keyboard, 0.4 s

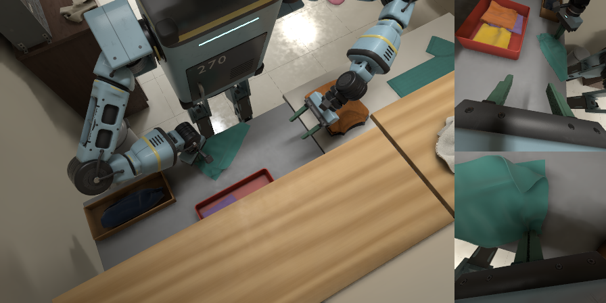R -179 1031 387, 0 100 -1, -46 -1 -89, 2. L 198 881 438, -67 67 -32, -46 -4 89, 65. Base. Camera 1045, -5 93 37, 100 6 0

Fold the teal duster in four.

R> a6 r20 s16 q1
